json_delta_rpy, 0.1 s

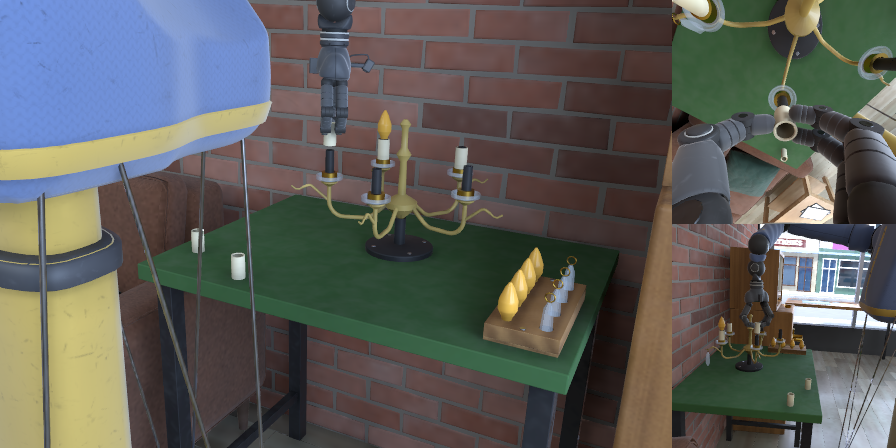R 642 40 256, -5 -1 -100, -79 -61 4, 16, tips 0 -21 158, 15 15 160, -15 19 160. Base. Camera -544 -728 520, 80 51 -32, 54 -84 2

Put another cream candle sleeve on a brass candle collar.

{"arm": {"position": {"x": 0.0, "y": -0.3, "z": -4.8}, "grip": 0.01}}
